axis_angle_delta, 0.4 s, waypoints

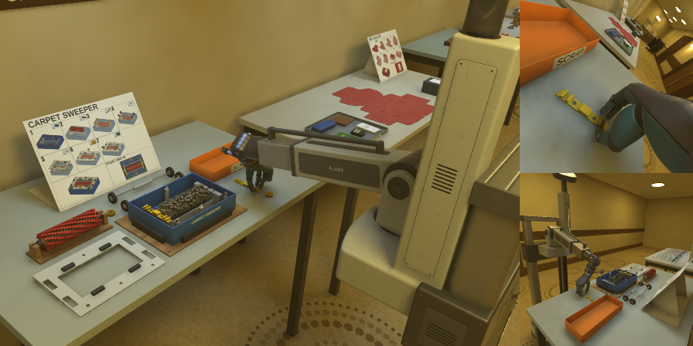R 645 -155 12, 0 1 -100, 2 -100 -1, 25, tips 14 27 122, 24 68 123, 6 68 123, -8 31 78, -18 32 70. Base. Camera -285 1101 912, 52 -71 -48, -78 -62 8

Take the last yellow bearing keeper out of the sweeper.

position: 0.4 1.6 8.5; rotation: 0.01 -0.03 1.00 3.5; gripper: 2.6; thumb: 0.0 0.0 0.0; index: 0.0 0.0 0.0; middle: 0.0 -0.1 0.0; ring: 0.0 0.0 -0.1; little: 0.0 0.0 0.1
base: 0.0 0.0 0.0
